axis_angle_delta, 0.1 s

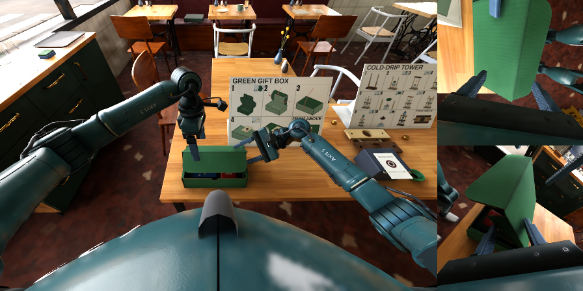R 480 -82 123, -1 82 -57, 70 41 58, 56. L 464 62 190, -15 -8 -98, -99 9 14, 96. Base. Head 0 50. Camera 106 0 617, 64 0 -77, 0 -100 0

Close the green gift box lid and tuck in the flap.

right position: 0.0 0.0 -0.1; rotation: -0.94 0.27 -0.19 0.2; gripper: 5.6
left position: -0.1 -2.8 0.2; rotation: 0.79 0.39 0.47 6.3
base: 0.0 0.0 0.0
